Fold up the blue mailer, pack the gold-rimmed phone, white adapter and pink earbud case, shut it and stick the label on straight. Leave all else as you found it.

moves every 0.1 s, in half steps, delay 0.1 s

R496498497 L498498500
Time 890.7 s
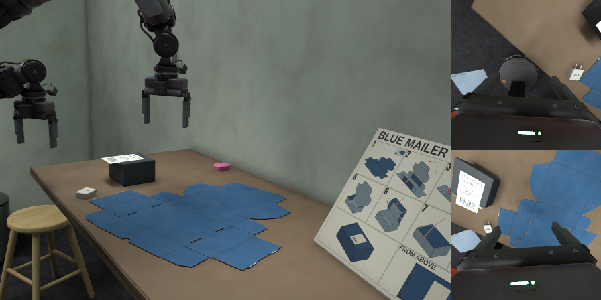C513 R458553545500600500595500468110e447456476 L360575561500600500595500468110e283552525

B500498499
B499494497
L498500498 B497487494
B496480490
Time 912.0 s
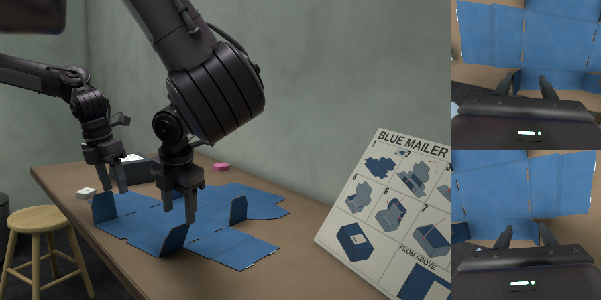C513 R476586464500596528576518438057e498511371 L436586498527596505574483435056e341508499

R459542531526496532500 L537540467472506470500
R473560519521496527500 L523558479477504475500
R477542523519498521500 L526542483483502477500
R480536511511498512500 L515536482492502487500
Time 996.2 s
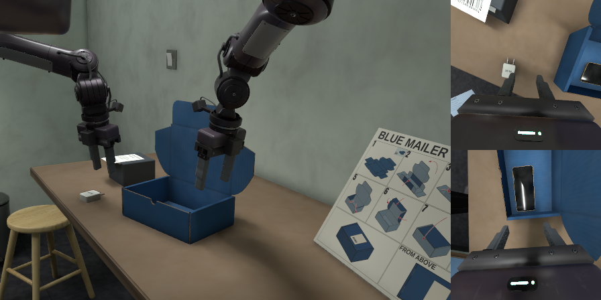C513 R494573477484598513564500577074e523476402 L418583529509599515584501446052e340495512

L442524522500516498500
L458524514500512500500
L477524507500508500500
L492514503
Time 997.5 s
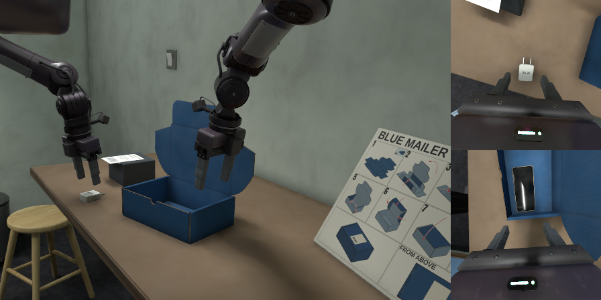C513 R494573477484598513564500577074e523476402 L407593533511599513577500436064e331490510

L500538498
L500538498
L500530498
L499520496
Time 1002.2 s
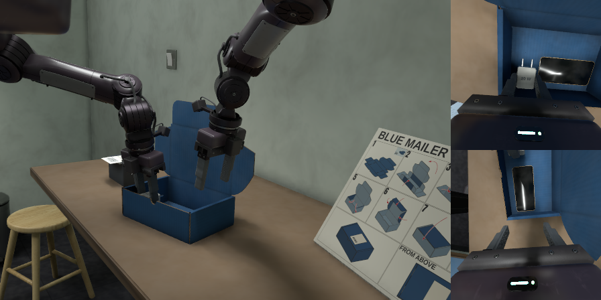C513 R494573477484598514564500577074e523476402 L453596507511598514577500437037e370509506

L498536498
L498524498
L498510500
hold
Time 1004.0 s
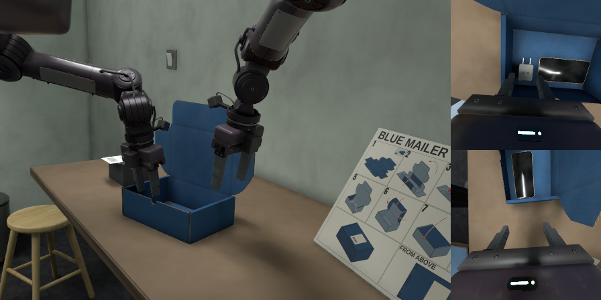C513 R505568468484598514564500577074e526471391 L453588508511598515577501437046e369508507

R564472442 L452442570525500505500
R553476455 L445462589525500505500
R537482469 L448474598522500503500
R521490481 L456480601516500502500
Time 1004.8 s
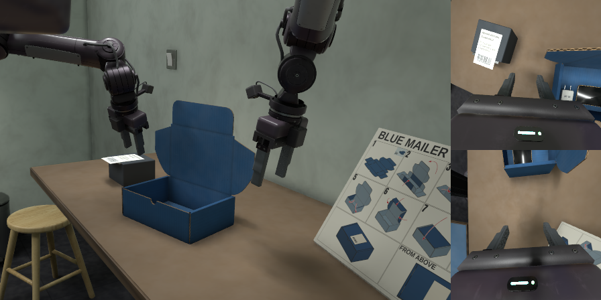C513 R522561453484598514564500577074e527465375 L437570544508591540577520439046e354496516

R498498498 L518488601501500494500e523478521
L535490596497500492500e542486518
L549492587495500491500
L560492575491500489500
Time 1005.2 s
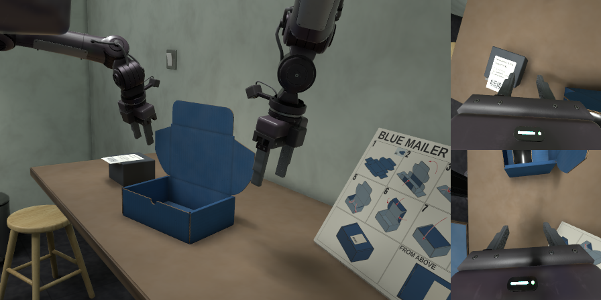C513 R522561453484598514564500577074e527465375 L441568567512591540577517439046e358491521

L568492562488500486500
L563494543487500488500
L547496525487500490500
L527496510491500493500
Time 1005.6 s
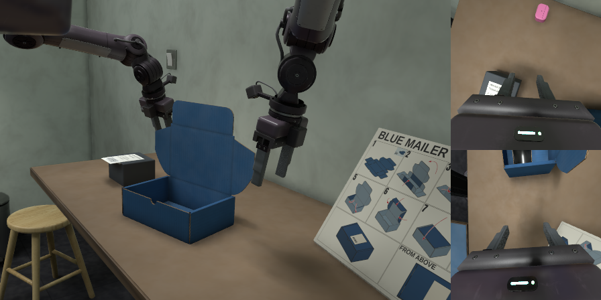C513 R523561453484598513564500577074e527465375 L455567582520592533578505438046e375489523

L510496501
L498498498500500498500
hold
hold
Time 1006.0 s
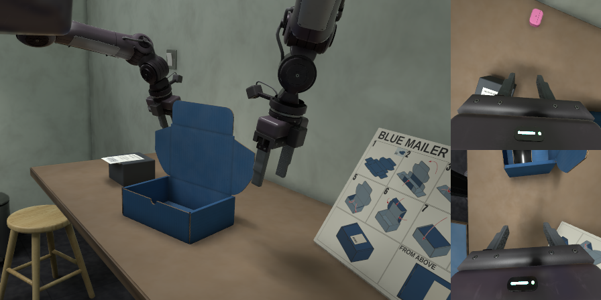C513 R523561453484598514564500577074e527465375 L459567584523593529578500438046e379488523

hold
hold
R498500500
hold
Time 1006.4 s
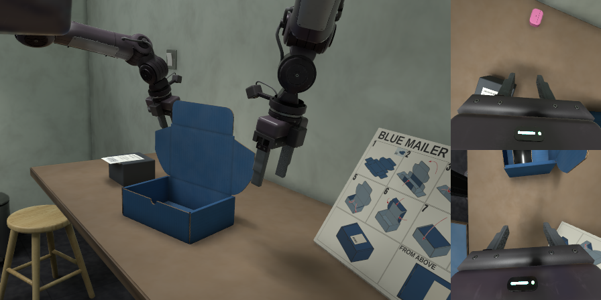C513 R523561453484598513564500577074e527465375 L459567584523593529578500438046e379488523

hold
hold
B502502498
B508509493
B518518485
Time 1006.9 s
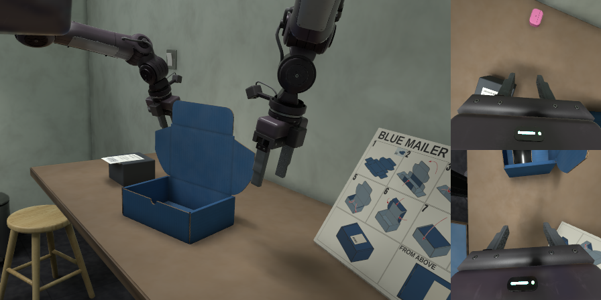C513 R523562453484598514564500577074e527465375 L459567583523593529578500438046e379488523

B527527478
B534534473
B539539469
B541541466
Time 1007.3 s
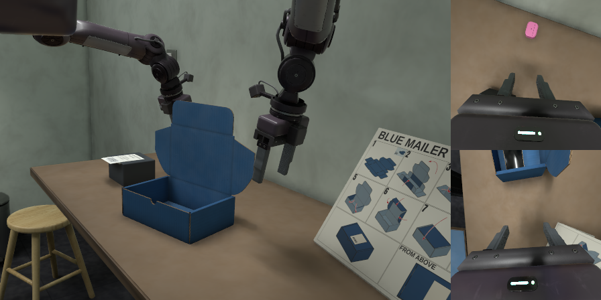C513 R524562460485598515569500573074e524465383 L469567595525593528574500433046e386488539

B542541465
B540539467
B536535470
B529530475
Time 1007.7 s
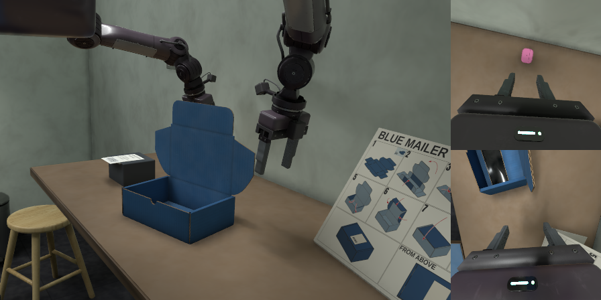C513 R527562474487598516576500565074e519465395 L486567613527593525567500426046e398488566

R499498496 B522522481
B514514489
hold
hold
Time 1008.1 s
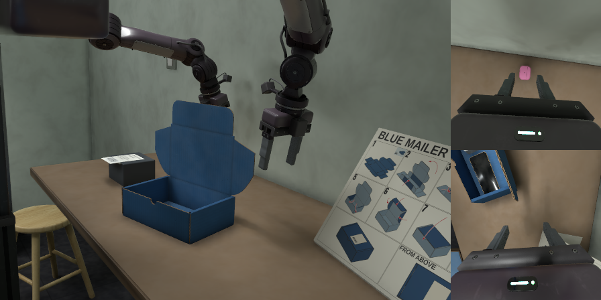C513 R530562481488598516580500560074e517465403 L498568623529593523562500422046e406488581

B500500500
R498504498 L499500496
R501518506e504520513 L499518504e515514496
R501532506e503536508 L499538506e510532497
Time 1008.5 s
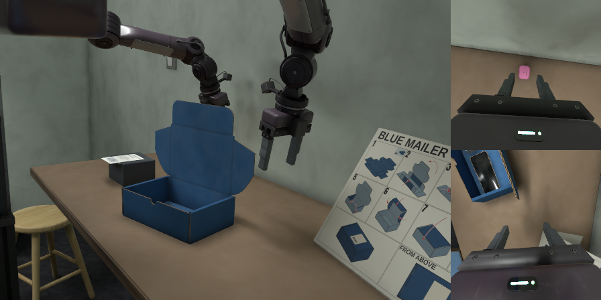C513 R530562479488598517580499560074e517465403 L497567621529593523562500421046e406488581

R498544502e501546506 L498548502e508542497
R496550499e501548506 L498548498e511544493
R497544495e501544506 L495542493e509542495
R497538495e503540506 L495536495e508538497
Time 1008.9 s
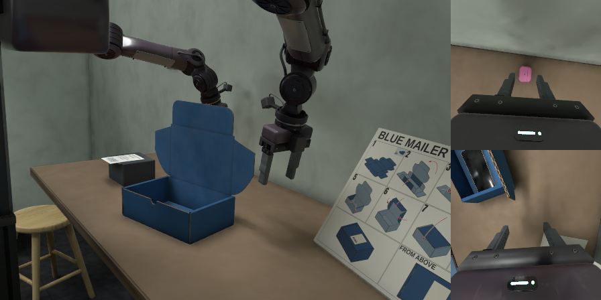C513 R530572481488598517580500560074e517474404 L498577623529593523562500422046e407497581

R498536500e503540506 L496534499e510536497
R498536502e503542508 L498536500e510536497
R498534502e501540506 L498536500e510536497
R498528500e501536504 L498526500e508534499
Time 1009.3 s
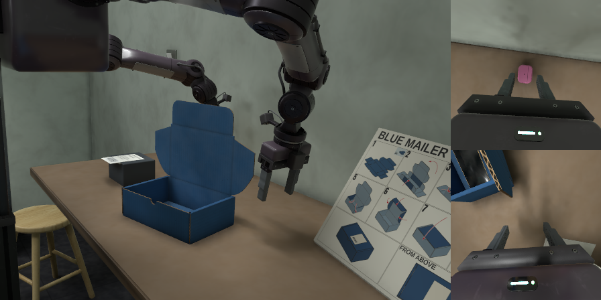C513 R530580480488598517580500560074e517483404 L498586622529593523562500422046e407506581

Re502524502 L498512498e506522501
R496500497 L496500497e508508499
hold
hold
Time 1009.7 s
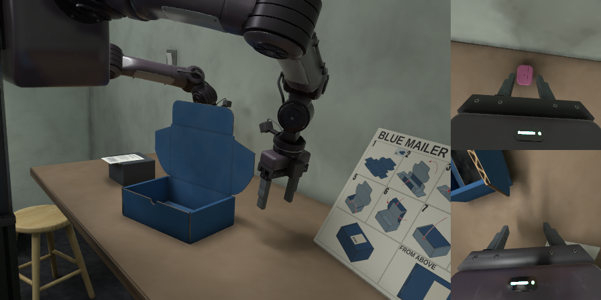C513 R530584481488598517580500560074e517488403 L498590622529593523562500422046e406511581

hold
L498506500500500500524
L498510500
L498516498
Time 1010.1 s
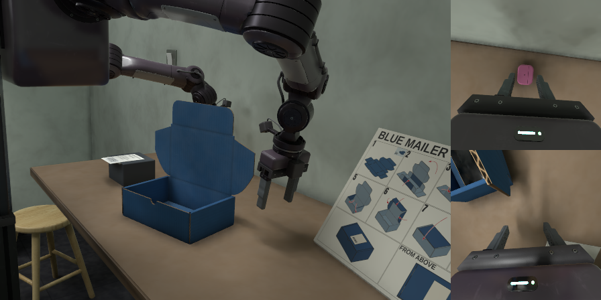C513 R530584480488598517580500560074e517488403 L498590622529593523562500422046e407511581

L498522498500498500500
L496522499
L496520499
L498520500
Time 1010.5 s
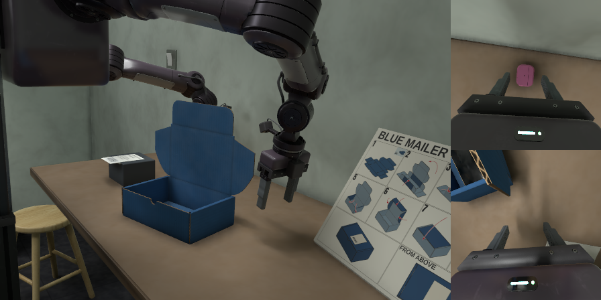C513 R530584480488598517580500560074e517488403 L498595622528593523563500422070e408512579

L498520500
L496522499
L496526499
L498522498
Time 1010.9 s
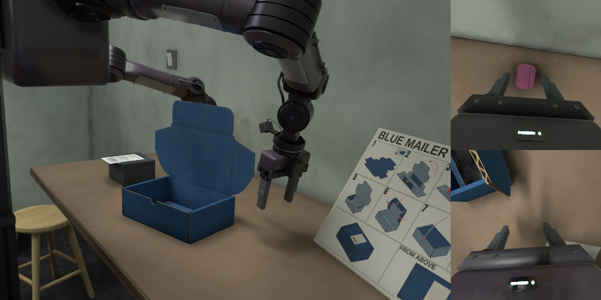C513 R530584480488598517580500560074e517488403 L498600622528593523563500422070e410513578

L496514497
L496506497
hold
hold
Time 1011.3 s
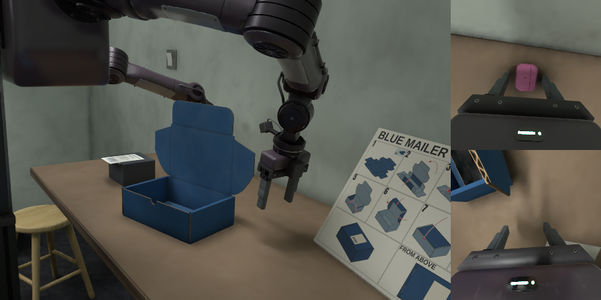C513 R530584480488598517580500560074e517488403 L498604622528593523563500422070e412514576

L496498499
L496498499500500500466
hold
hold
hold
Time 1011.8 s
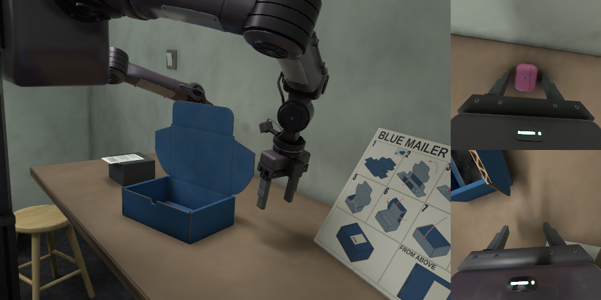C513 R530584480488598517580500560074e517488403 L498604622528593523563500422070e412514576

hold
hold
hold
hold
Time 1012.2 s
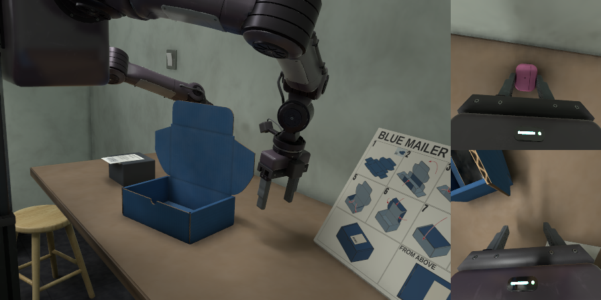C513 R530584480488598517580500560074e517488403 L498604622528593523563500422043e412514576

L496496497
L496486497500498500491
L494476499
L494472499500500498500
L494474499
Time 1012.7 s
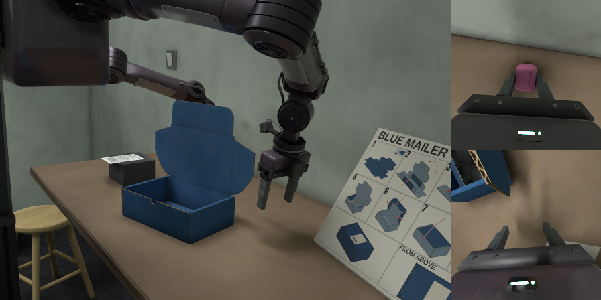C513 R530584480488598517580500560074e517488403 L498602622528593524563500423043e411514577

L496482497
hold
hold
hold
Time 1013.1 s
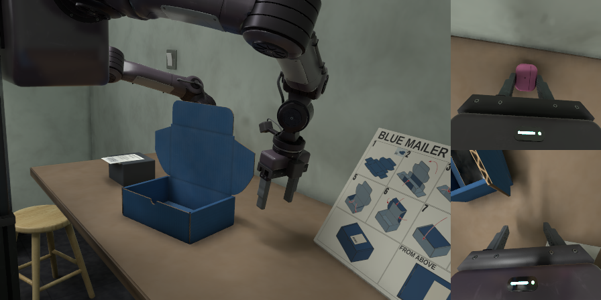C513 R530584480488598517580500560074e517488403 L497598622529593523563500423043e408514578

hold
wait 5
R496494499 L496494499
R496482499e503486506 L496482499e512478498
R498466500e503468506 L496466497e512462498
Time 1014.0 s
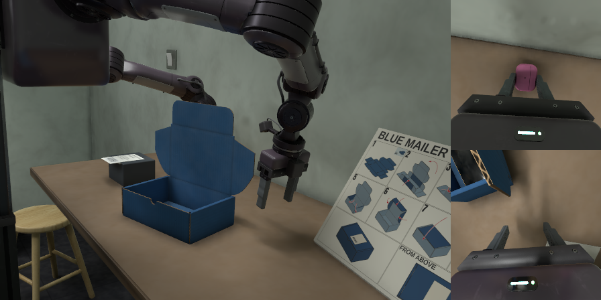C513 R530583480488598517580500560074e517488403 L497598622529593523563500423043e408513579

R498454498e503458506 L496452497e510454497
R496448497e501456504 L496446497e508454499
R498450500e503458506 L496448499e510454497
R498454500e503460508 L496454497e511456495
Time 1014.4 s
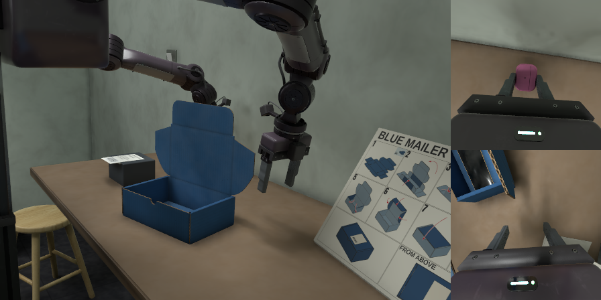C513 R530573480488598517580500560074e517479403 L497587622529593524563500423043e408504579

R498456500e503458508 L498456498e511456495
R498456500e503458506 L498456498e513456496
R498462500e503462508 L496462497e513456496
R496476499e503472510 L496474497e515466492
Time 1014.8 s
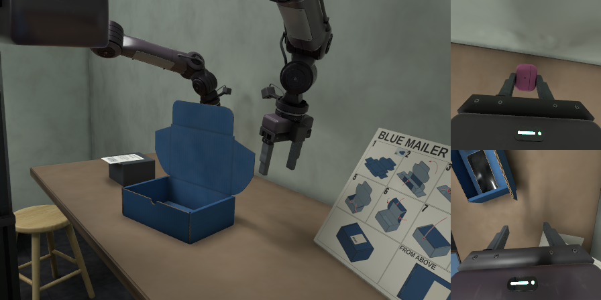C513 R530563480488598517580500560074e517469403 L497578622529593523563500423043e408495579

Le515484494
hold
hold
hold
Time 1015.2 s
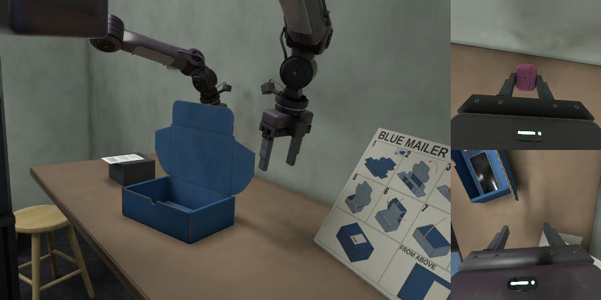C513 R530562480488598517580500560074e517465403 L497576622529593523563500423043e408491578

hold
B498499502
B491493508
B479485519
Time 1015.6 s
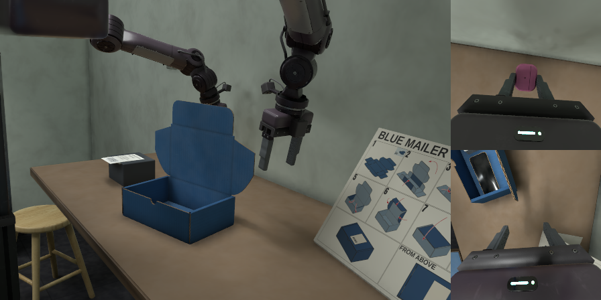C513 R530562481488598517579500561074e517465403 L497576622529593523564500423043e408491578

B468476529
B460470536
B455466540
B455466542
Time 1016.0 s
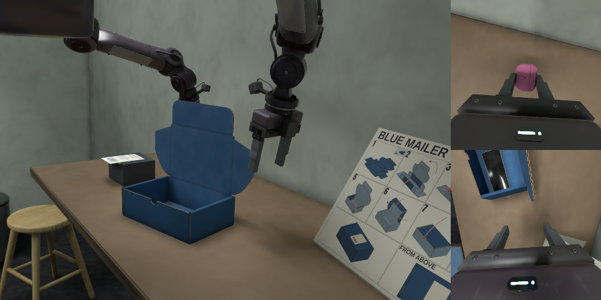C513 R522561475486598515573500568074e517465397 L476576613526593526571500429043e393491564

B458468540
B464473534
B472479526
L499502504 B484488516
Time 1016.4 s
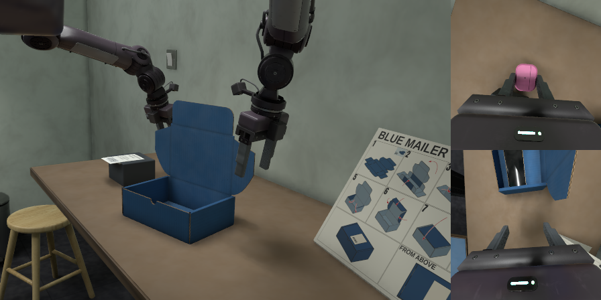C513 R515562466484598514565499576074e518465390 L453575598523593529578500438043e377490539

hold
L495502503498500500500
hold
hold
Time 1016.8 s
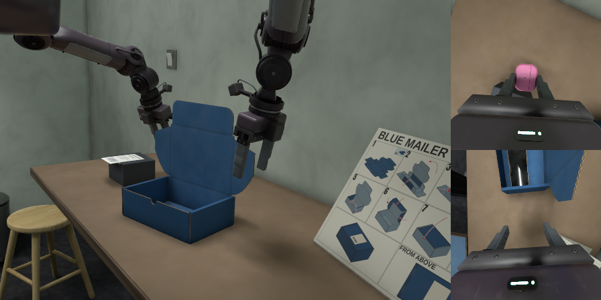C513 R514562467484598513564500577074e519465389 L450576597523593529579500439043e374490533

hold
hold
L497494494
hold
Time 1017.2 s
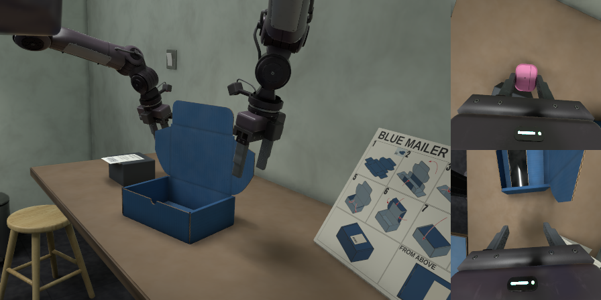C513 R513562466484598514564499577074e519465388 L449576596523593529579500439043e373491534

hold
hold
L488498486
L476498468
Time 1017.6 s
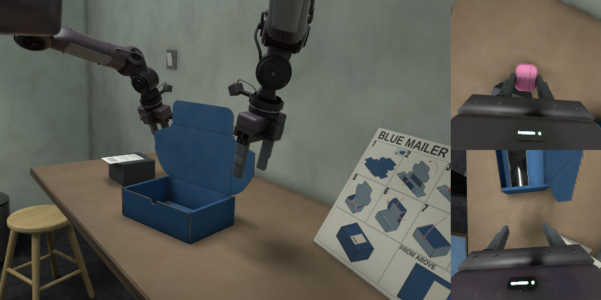C513 R514562466484598513564500577074e519465388 L450576596523593529579500439043e373490534

L467498447
L465498431500502500500
L465502416
L470502407
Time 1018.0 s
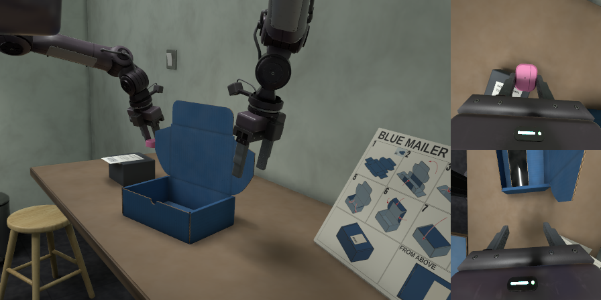C513 R513562466484598514564500577074e519465388 L443576584523593529579500438043e360494533

L477502402
L483502401500502500500e463510487
L489502400e473508488
L494504398
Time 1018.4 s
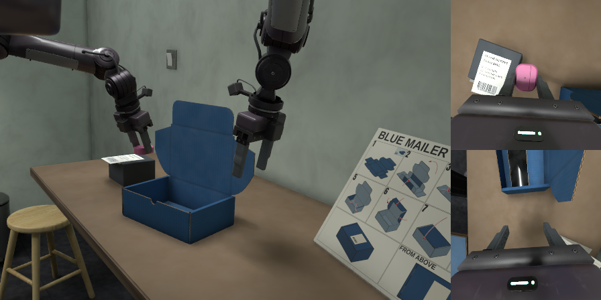C513 R514562466484598513564500577074e519465388 L438577562523593529578500438043e348497529

L504502400
L513502403
L529502407498502500500
L542500411
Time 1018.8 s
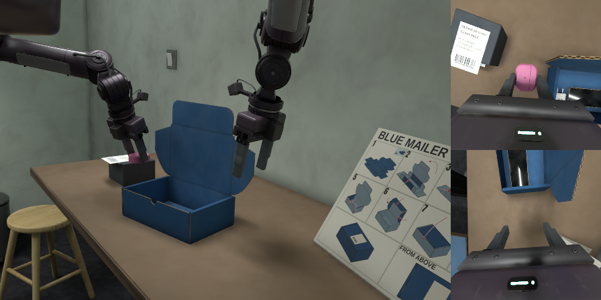C513 R514562466484598514564500577074e519465388 L440578540523593529578500438043e346501525

L557498421e561530480
L568498433500502500500e575526480
L575498452e578520478
L571502467e575512480
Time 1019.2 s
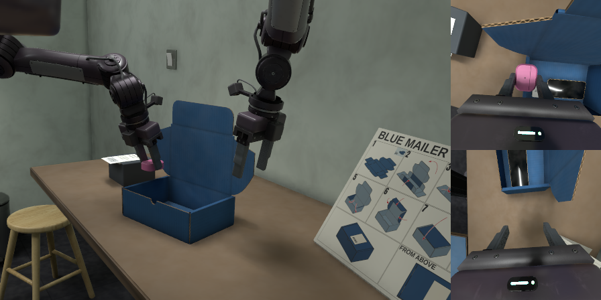C513 R514562466484598513564500577074e519465388 L454577524523593528577500437043e358508521

L553504479
L536504491
L515504496
hold
